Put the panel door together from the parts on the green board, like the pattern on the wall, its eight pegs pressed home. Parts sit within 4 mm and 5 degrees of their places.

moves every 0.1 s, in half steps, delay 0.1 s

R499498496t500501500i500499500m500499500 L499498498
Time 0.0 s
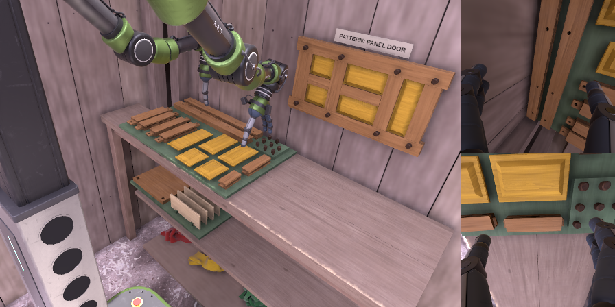C533 R532652508500600500565500576126t500425646i512574647m488574647e506567449 L494638580531588536443548433126t500575645i512426647m488426647e430576505

R501500504505498497500t500509500i500491500m500491500 L487508485
R506502516512498493500t500512500i500488500m500488500 L472526464
R509506531522486487500t500511499i500489499m500489499 L446550435500500502500
R508506541531470481500t500510499i500490499m500490499 L422566407498500501500
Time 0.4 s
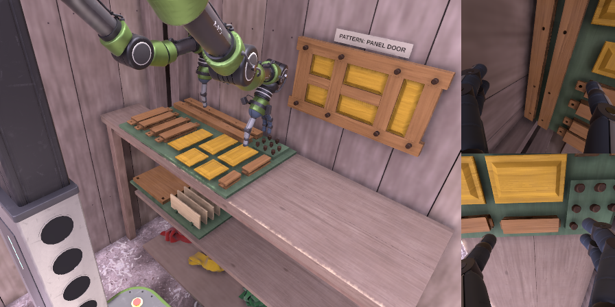C533 R533652510502600503564496577111t500435646i512563647m488563647e506567449 L491641577531588536443548433126t500575645i512426647m488426647e429578503

R501500539532452477500t500511500i500489500m500489500 L403572384
R489492530529438474500t500512500i500488500m500488500 L392568371498500501500
R479484518520428476500t500512500i500488500m500488500 L385556363497500503500
R473482510512424478500t500512500i500488500m500488500 L382544360
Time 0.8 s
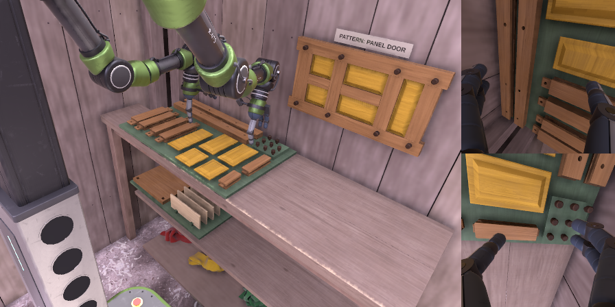C533 R534653517510598519545478586088t500447646i512552647m488552647e501574444 L479651562530588535443547433126t500575645i512426647m488426647e415591488

R473480508500422482500t500512500i500488500m500488500 L382530358497500503500
R474482512491422485500t500512500i500488500m500488500 L381518356
R479484518482422489500t500505500i500496500m500496500 L381502356497500503500
R482484524475424494500t500517497i500487498m500487498 L381492356495500503500
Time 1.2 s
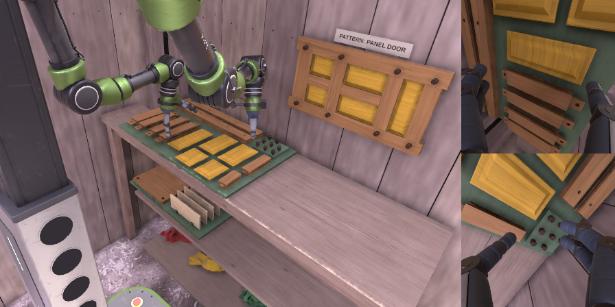C533 R530650519510596527503473596059t500462646i512537647m488537647e494579441 L460657540529589534442545432126t500575645i512426647m488426647e397599467

R484482525472424497500t500505499i500496499m500496499 L380494358492500506500
R483480527471424501500t500517496i500486498m500486498 L384508360487500509500
R482478524475422502500t500494501i500503501m500503501 L388538368482500516500
R482478524479422503500 L398572376474500522500
